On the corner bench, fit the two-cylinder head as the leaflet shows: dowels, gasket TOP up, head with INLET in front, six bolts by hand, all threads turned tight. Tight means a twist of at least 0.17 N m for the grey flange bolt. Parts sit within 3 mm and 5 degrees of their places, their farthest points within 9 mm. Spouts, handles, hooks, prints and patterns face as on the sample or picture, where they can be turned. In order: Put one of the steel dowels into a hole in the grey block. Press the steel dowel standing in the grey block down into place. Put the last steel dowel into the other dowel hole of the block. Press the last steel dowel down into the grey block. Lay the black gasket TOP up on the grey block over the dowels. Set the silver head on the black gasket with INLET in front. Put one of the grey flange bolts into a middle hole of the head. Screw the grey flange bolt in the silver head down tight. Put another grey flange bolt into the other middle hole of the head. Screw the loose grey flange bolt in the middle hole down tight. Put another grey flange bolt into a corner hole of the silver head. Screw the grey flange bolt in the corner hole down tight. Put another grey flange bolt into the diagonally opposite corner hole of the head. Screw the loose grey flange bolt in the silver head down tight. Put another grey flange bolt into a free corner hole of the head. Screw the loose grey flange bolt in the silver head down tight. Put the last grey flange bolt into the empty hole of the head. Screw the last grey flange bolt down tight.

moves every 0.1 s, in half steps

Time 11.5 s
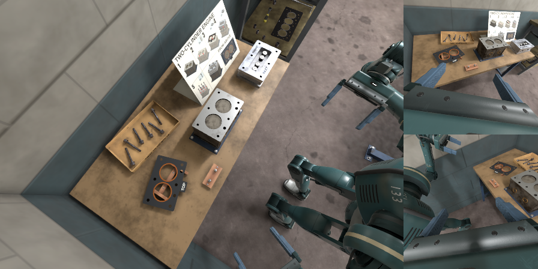C572 R607641308443552437428505569110e673675366 L533647219454551573586505551110e580684148

hold
B505500502
B516500508
B531501516
B544502522
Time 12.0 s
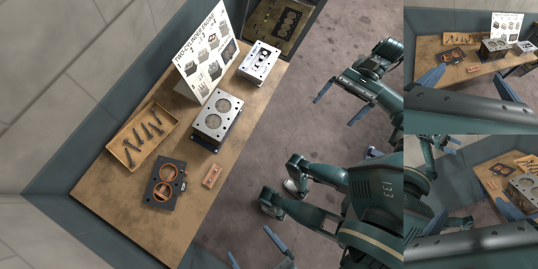C572 R598641312445552435425504566110e664675370 L527647220452551571584505554110e577684150

B553502526
B556502527
B553502526
B545502523
B533501517
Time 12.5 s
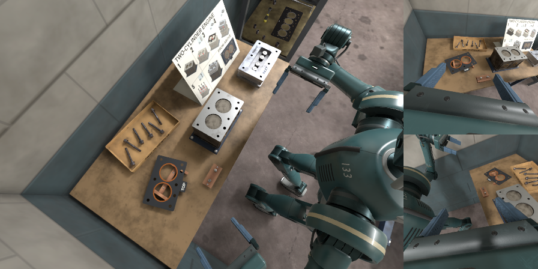C572 R568641321452552430419505559110e628675386 L506647223445551566579505561110e563684158

B519501510
hold
hold
hold
hold
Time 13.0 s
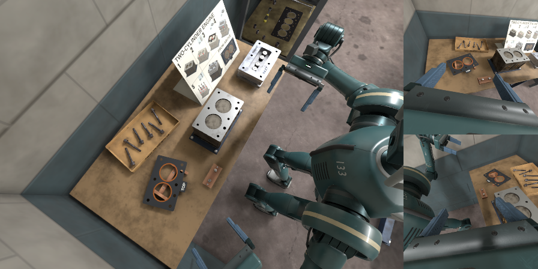C572 R566641322452552429419505558110e622675388 L504647223444551565578505562110e561684159

hold
hold
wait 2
L498504504500500497500
L497508510e495502504
L497510512501500494500e490506507
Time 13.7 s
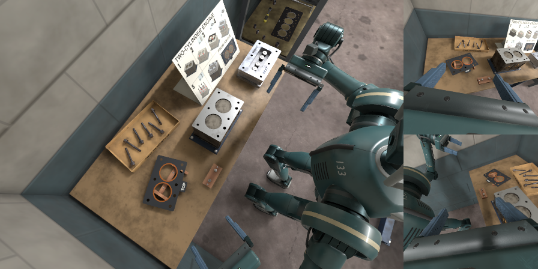C572 R565641322452552429419505558110e622675388 L504648224445552566578504562110e561684159

L495514516501500492500e487506510
L494518522501500492500e487506510
L494522529502502489500e484506512
L495526534500502487500e481506514
L495528536500502487500e480508517
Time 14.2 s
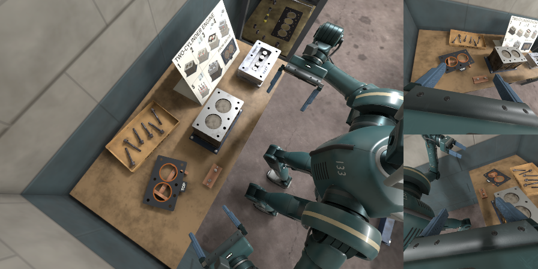C572 R565641322452552429419505558110e622675388 L502654232452557567579495562110e556685162

L495530541500502487500e477506519
L496530545499502486500e475504521
L500532550497502485500e473502520
L502532550497502485500e471502524
L505532554495502486500e469502525
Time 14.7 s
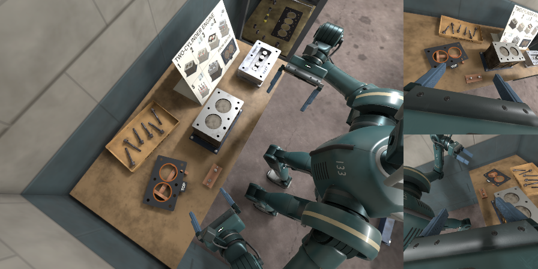C572 R565641322452552429419505558110e622675388 L502663245461565566578485560110e549686168

L506534555493502488500e469500525
L509534556493502488500e470498527
L512534553492500489500e470496527
L515534554490500490500e469492528
L515534551488502491500
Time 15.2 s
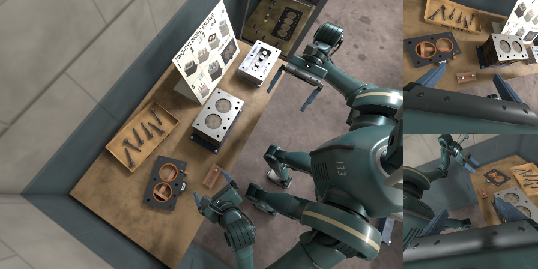C572 R565641322452552429419505558110e622675388 L504673260469574560577482562110e540685176

L516532548488502491500
L516532543488500494500e472486526
L516532538488498497500e475482521
L515530534488498497500e477482522
L514528529486498498500e477482519
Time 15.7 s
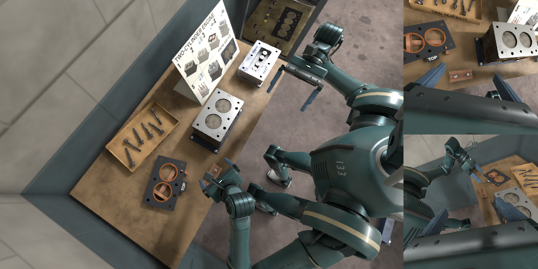C572 R565641322452552429419505558110e622675388 L508682271472582550575486565110e532681183

L513528525487498500500e480482520
L513526520488498501500e482482516
L511522514488498501500e483480515
L508520511490498503500e487482512
L507518510491498502500e488484511
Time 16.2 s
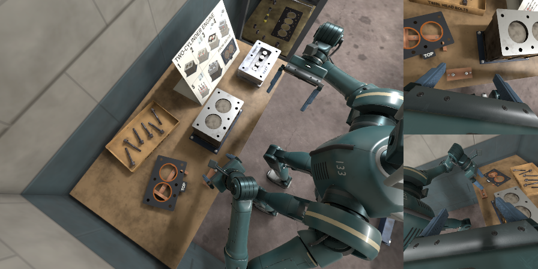C572 R565641322452552429419505558110e622675388 L511688276470587540574495567110e528676187

L505516506491498502500e490484510
L502514503494498502500e493486508
L502510503494498502500e494492505
L501508502e496494508
L501504502498498501500e497494502
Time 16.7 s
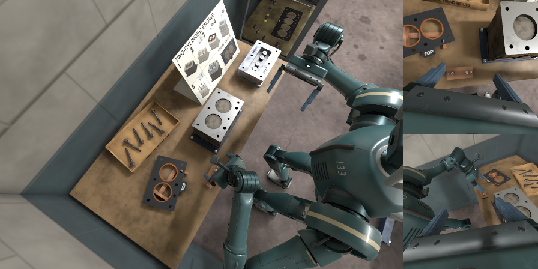C572 R565641322452552429419505558110e622675388 L512691277468588534572500569110e525673189

hold
hold
R499500506500502497460 L500500500500500500460
R496508535504516485460 L500508500499500498460
R492516570508532467460 L500518500495500496460
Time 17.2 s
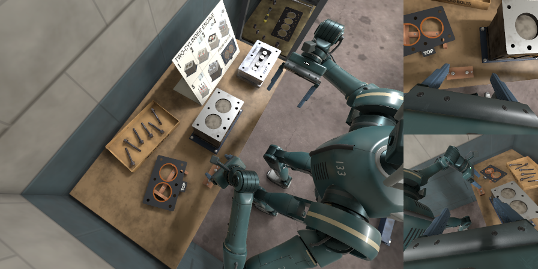C572 R565642325452556432422508562100e623674389 L512692277468589534572500569095e525672189

R491520592510552453460 L503536500491502492460
R490520597514568448460 L504554499489502488460
R491518596515578449460e535416524 L503556498490500490460
R492518593517582455461e543404521 L500550497491500492464
R495518594517586463500e541410512 L502542499494500495500
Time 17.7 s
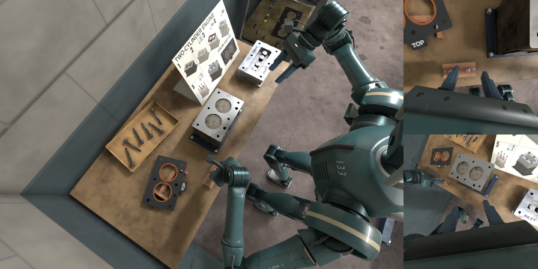C572 R562648354454586478492520598051e633654396 L513706276477594525573500569046e526676191

R496518592517586470500e532414503 L502532499495500496500
R494520596519586479500e523430498 L502518499
R494522596520584487500e515452497
R497528580518566494500e510472497
R498530558513544498500e512482499
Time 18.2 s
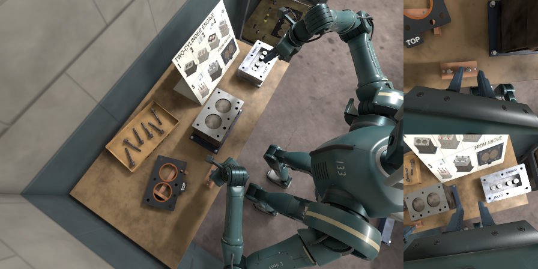C572 R561653376467592520558503581034e639637396 L513709276478595523573500569032e526678191

R500520530507522500500e507492500
R500506507503506500500e504494499
Re499496498
hold
hold
hold
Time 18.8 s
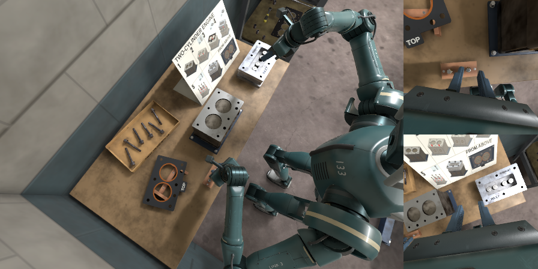C572 R561656380469591527566500575034e640636396 L513709276478595523573500569032e526678191

hold
hold
L497520500
L494538499
L496544501
L498536501
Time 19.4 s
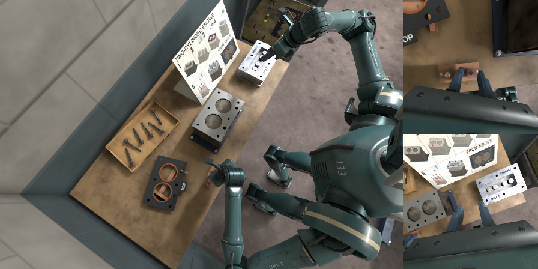C572 R561656380469591527566500575034e640636396 L512717276478595523573500569032e528680190

L500522500
hold
hold
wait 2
L500500500502500499468
hold
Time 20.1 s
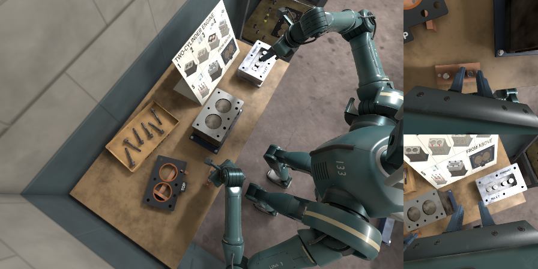C572 R561656380469591527566500575034e640636396 L512719276478595524573500569022e528681190

hold
hold
hold
hold
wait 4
L504484502
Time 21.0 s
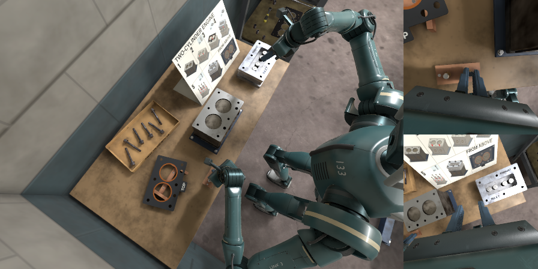C572 R561656380469591527566500575034e640636396 L512719276478595524573499569011e528681190

L508454507498502501500
L521432522500508500500
L538424544500512500500
L548426562498516501500
L553432572497522500500e464474596
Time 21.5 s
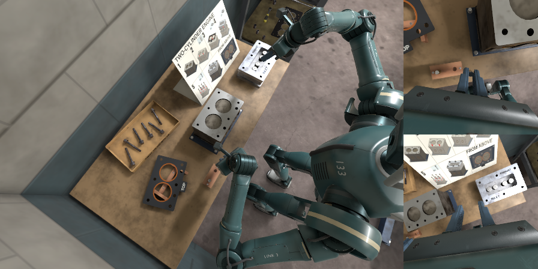C572 R561656380469591527566500575034e640636396 L521700288480595526580500560011e522678203

L553440578499524498500e467452594
L547444584500524500500e475440593
L544448590502526499500e485442593
L540450595502526499500e492442590
L533456598500524500500e502450593
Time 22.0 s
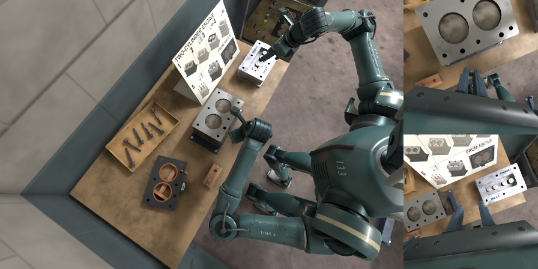C572 R561656380469591527566500575034e640636396 L532686310487595529591500542011e516663229

L526462603503522500500e512464593
L517472604503520500500
L509484603503518500500
L501504589503512500500
L495524561503506500500
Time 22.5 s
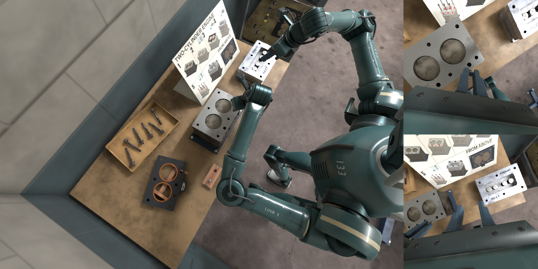C572 R561656380469591527566500575034e640636396 L536681339492595531597500525011e521655253

L494526532503504500500
L496516511
hold
hold
hold
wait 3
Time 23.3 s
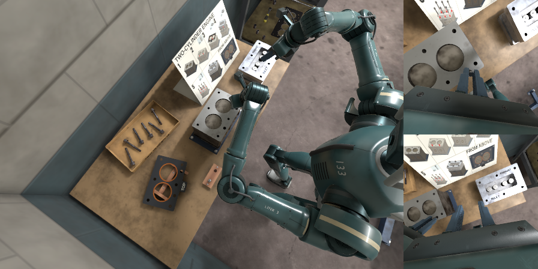C572 R561656380469591527566500575034e640636396 L535684341492594532597500524011e522657255

L496508498
L493516498
L496520498
L499520498
L499520498
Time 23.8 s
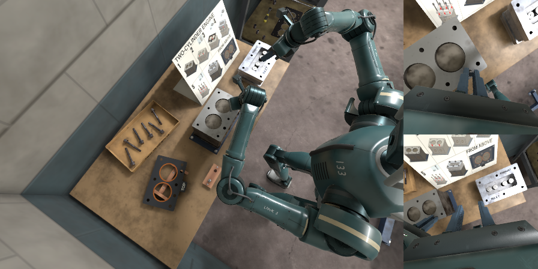C572 R561656380469591527566500575034e640636396 L535688341493594532597500524011e522659254

L497518500
L499516498
hold
hold
hold
L500506500497500500510
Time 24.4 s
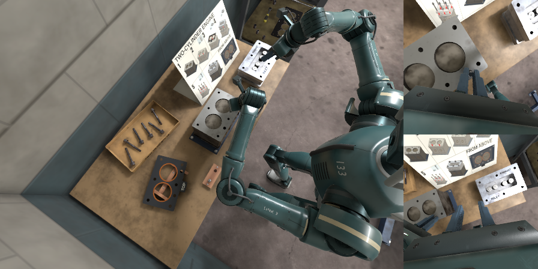C572 R561656380469591527566500575034e640636396 L534689341492594533597500524011e522660253

L500500500500500500507
L500488500
L500478500497500500500
L506482501480500497500
L511490502465500493500
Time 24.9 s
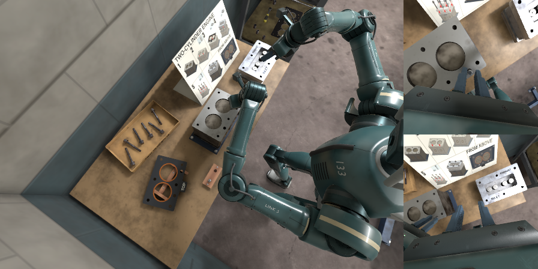C572 R561656380469591527566500575034e640636396 L535686341494597524597500524018e523657256

L516496501457500492500
Re500500500 L516500498457500492500e542452563
L510508500474500495500e525466534
L503516500e506488508
L499522498e497498500
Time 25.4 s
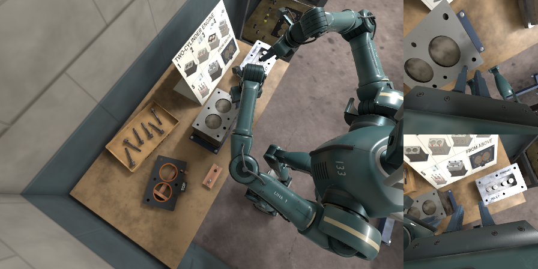C572 R561655380469591527566500575034e640636396 L538687341499600500597501524018e530648268

L500524497499500498500e496502495
L500534497e496508495
L500540497499500498500e496518498
L500542497
L500546497
